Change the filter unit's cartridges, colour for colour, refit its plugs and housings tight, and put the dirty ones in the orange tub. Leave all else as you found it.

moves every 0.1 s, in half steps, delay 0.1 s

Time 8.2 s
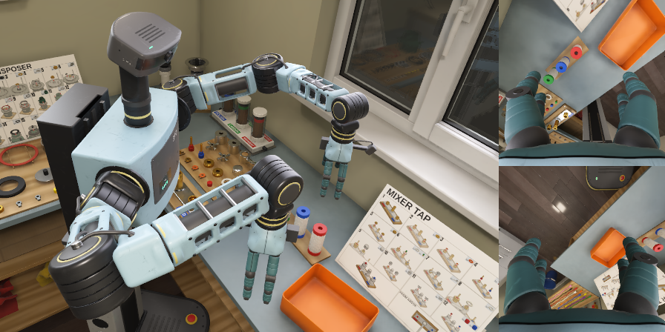C538 R522660378500600500517500599112t519434631i519566631m481566631r481434631e457620340 L572675467500600500482500402112t519564631i519435631m481435631r481565631e527631528

L464518585500558500500t500489500i500511500m500511500r500489500
L454522609500574500500t500489500i500511500m500511500r500489500
L448526622500584500500t500489500i500511500m500511500r500489500
L445528629500590502500t500490500i500511500m500511500r500489500e443526617
L443528631500592502500t500497500i500506500m500506500r500494500
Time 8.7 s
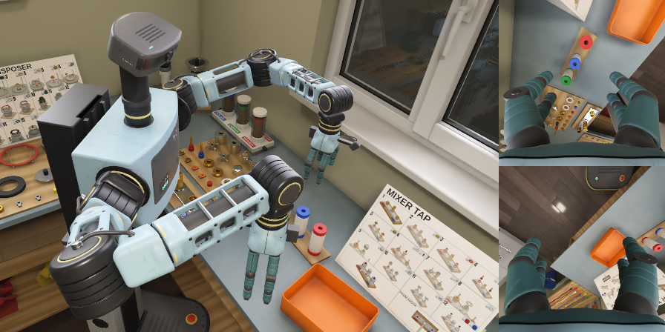C538 R522660378500600500517500599112t519434631i519566631m481566631r481434631e457621340 L566679483501600500447500415076t519545631i519453631m481453631r481547631e522635545

L443528631500592502500t500485498i500523497m500523497r500477497
L443528631500592502500t500496500i500505500m500505500r500495500
L443528633500592502500t500484497i500524495m500524495r500476495
L443530633502592502500t500506500i500492500m500492500r500508500
L443530633502594502500
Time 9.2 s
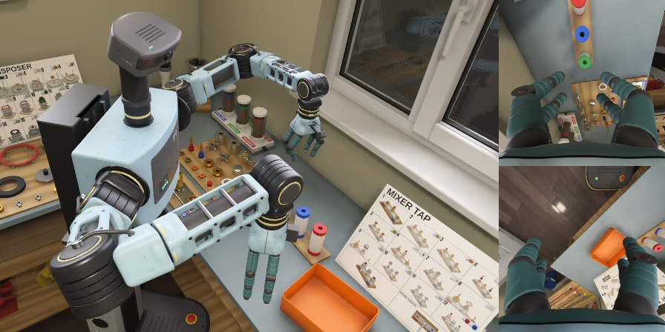C538 R522660378500600500517500599112t519434631i519566631m481566631r481434631e457621340 L557684506501600500410500457049t519534631i519469631m481468631r481532631e507642567

L443528631502594502500
L443528631502594502500
L443528631502592502500
L443528631502592502500
L443528631502592502500
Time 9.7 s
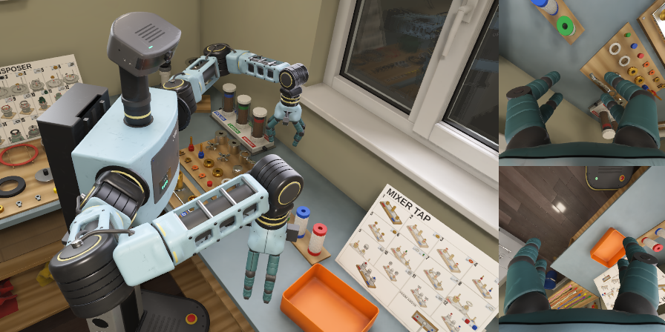C538 R522660378500600500517500599112t519434631i519566631m481566631r481434631e457621340 L546690532500600500402500519061t519539631i519462631m481462631r481538631e485649580

L443530631500594502500
L443528633500594502500e394530510
L443528633502592500500e403532502
L443528631502592500500
L445530633502594500500
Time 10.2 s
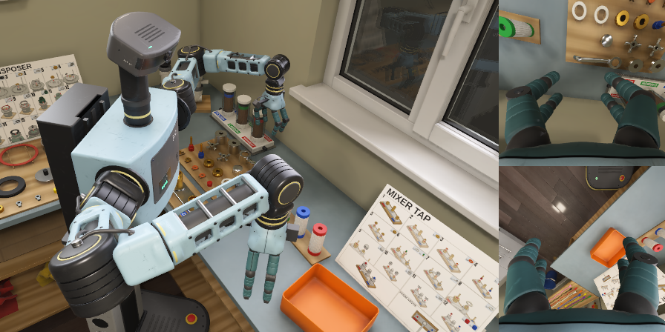C538 R522660378500600500517500599112t519434631i519566631m481566631r481434631e458621340 L535696560500600499436501577062t519539631i519461631m481461631r481539631e463655584

L452530634502596502500
L460530637502598502500
L473530638502598502500e475504496
L488532642502598500500e500502500
L499532640502598500500
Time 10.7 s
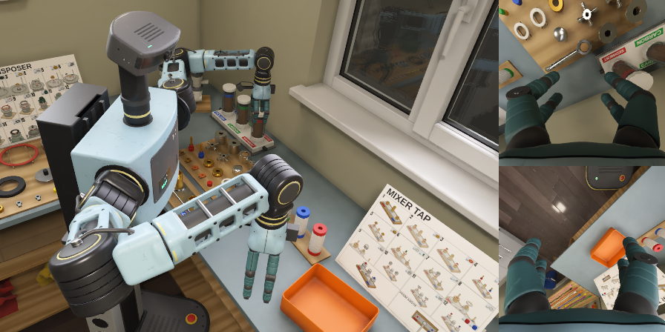C538 R522660378500600500517500599112t519434631i519566631m481566631r481434631e458620340 L526702586500600499496501600062t519539631i519461631m481461631r481539631e451657583

L513530634502594498500
L521526622504586497500
L525520597504570497500
L522514571504552499500
L513506542504532499500
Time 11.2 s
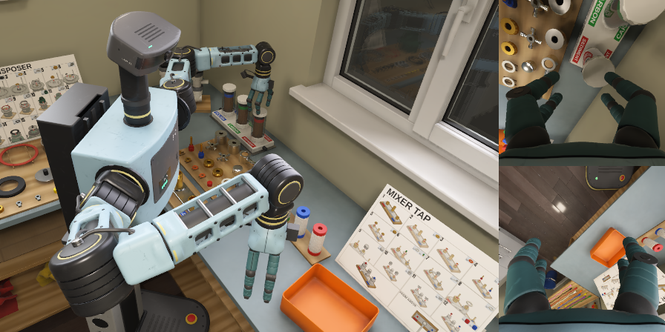C538 R522660378500600500517500599112t519434631i519566631m481566631r481434631e458620340 L529708611500600498554501584062t519539631i519461631m481461631r481539631e457656584

hold
hold
hold
hold
hold
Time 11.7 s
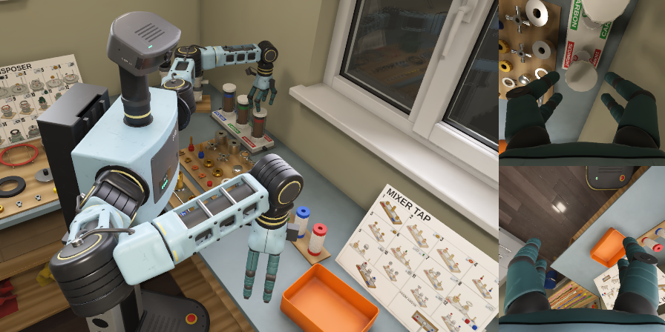C538 R522660378500600500517500599112t519434631i519566631m481566631r481434631e458620340 L531709617500600500565500576062t519539631i519461631m481461631r481539631e461655584

hold
hold
hold
L497496496
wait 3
L496510499
L494524499
L494534499
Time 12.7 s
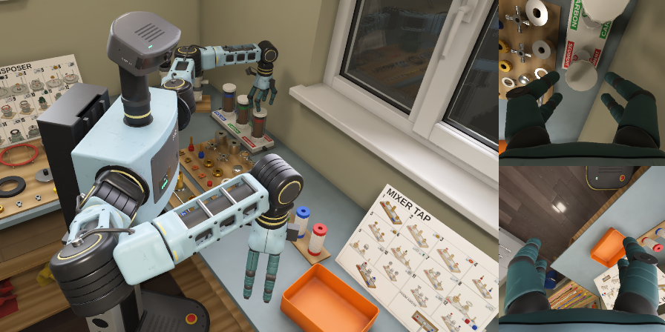C538 R522660378500600500517500599112t519434631i519566631m481566631r481434631e458620340 L531709617500600500565500576062t519539631i519461631m481461631r481539631e461655584

L496538499
L496536499
L496532499
L498522498
hold
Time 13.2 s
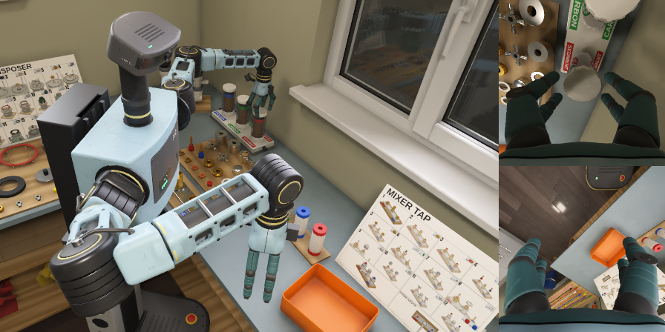C538 R522660378500600500517500599112t519434631i519566631m481566631r481434631e458620340 L530717617500600500565500576062t519539631i519461631m481461631r481539631e461655584

hold
Lt500494500i500506500m500506500r500494500
Lt500488500i500512500m500512500r500488500
Lt500488500i500512500m500512500r500488500
Lt500489500i500512500m500512500r500488500
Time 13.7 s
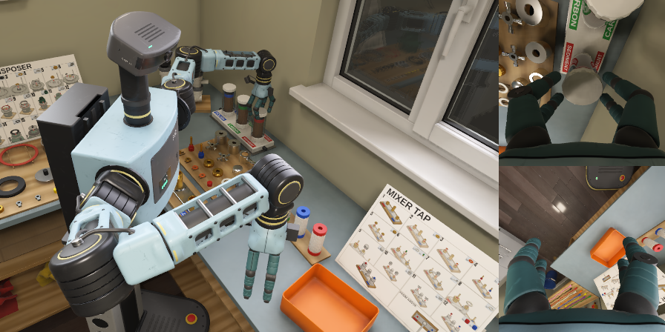C538 R522660378500600500517500599112t519434631i519566631m481566631r481434631e458620340 L530718617500600500565500576053t519534631i519465631m481465631r481535631e461655584

Lt500495499i500507499m500507499r500493499
Lt500486496i500521494m500521494r500479494
Lt500477492i500533487m500533487r500467487
Li500534487m500533487r500467487
Li500533487
L495496497500492500500
L497496496500484500500
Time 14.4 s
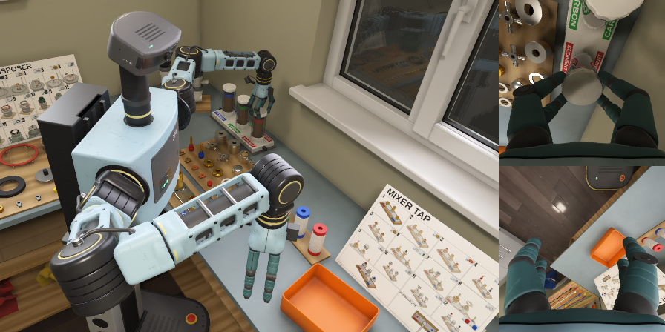C538 R522660378500600500517500599112t519434631i519566631m481566631r481434631e458620340 L530719617500600500565500576043t519529630i519471631m481471631r481529631e461655584

L497496496500474500500
L497496496500464500500e502504500
L497496496500458500500
L495496497500456500500
L495496497500466500500
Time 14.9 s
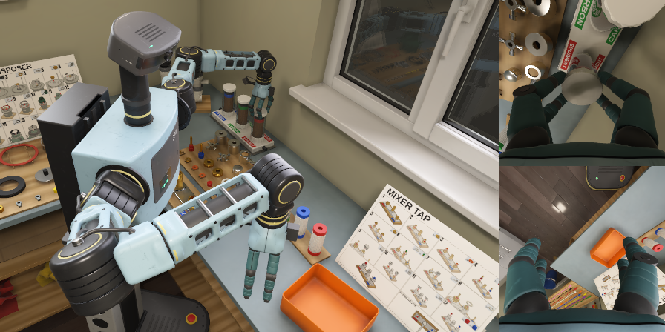C538 R522660378500600500517500599112t519434631i519566631m481566631r481434631e458621340 L530718617500600500549500587043t519530630i519471631m481471631r481529631e461655584

hold
hold
hold
hold
L497496496500482500500
